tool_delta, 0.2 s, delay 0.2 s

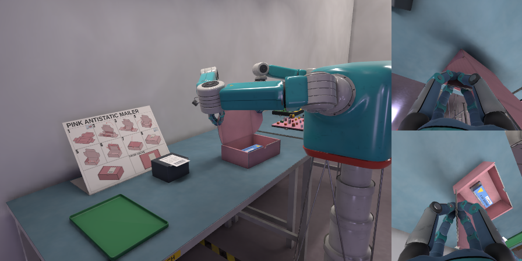R 318 286 1349, -5 99 -13, -68 -13 -72, 3, tips 0 -8 122, 7 0 123, 0 8 122, -7 0 123. L 86 289 1154, 14 99 2, -54 6 84, 1, tips 0 6 124, 7 0 123, 0 -8 123, -9 0 123. Base. Camera 1282, -1 27 96, 100 5 0

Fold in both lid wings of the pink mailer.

R518536504509487589497t500513491i478500486m500480485r522500486 L465483503487509410499t500483489i478500484m500522485r522500485 B500500500
